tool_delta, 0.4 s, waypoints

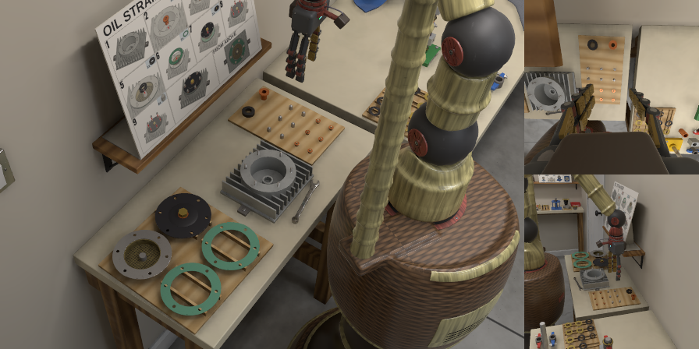R 134 1140 1310, -2 100 0, 51 1 86, 73. Camera 1329, 2 77 64, 100 -3 0

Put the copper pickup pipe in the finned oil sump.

R573518560501508467465
